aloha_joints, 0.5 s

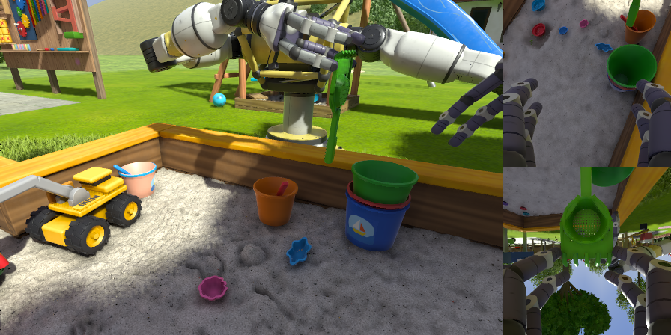R joints 111 9 -74 92 85 -34 -90, 787 364 598, 13 94 -32, -99 14 1, 104, tips 29 -65 234, 29 64 234, -29 52 234, -29 -52 233. L joints 52 74 -3 97 99 -87 34, 786 682 426, 38 -41 -83, -89 -42 -20, 202, tips 29 117 235, 29 -117 235, -29 -117 235, -29 117 234. Torso joints 18. Camera 1529 501 599, -81 -43 -39, -47 88 0
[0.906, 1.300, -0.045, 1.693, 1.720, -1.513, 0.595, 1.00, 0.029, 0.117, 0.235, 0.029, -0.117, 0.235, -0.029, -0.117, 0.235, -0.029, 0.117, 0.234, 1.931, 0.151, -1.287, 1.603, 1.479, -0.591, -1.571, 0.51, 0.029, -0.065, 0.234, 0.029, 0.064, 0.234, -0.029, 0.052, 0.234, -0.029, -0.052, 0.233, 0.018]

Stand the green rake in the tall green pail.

[0.901, 1.299, -0.042, 1.693, 1.720, -1.509, 0.594, 1.00, 0.029, 0.117, 0.235, 0.029, -0.117, 0.234, -0.029, -0.117, 0.234, -0.029, 0.117, 0.234, 1.851, 0.018, -1.293, 1.614, 1.151, -0.470, -1.323, 0.43, 0.029, -0.051, 0.233, 0.029, 0.044, 0.232, -0.029, 0.044, 0.233, -0.029, -0.044, 0.233, 0.019]
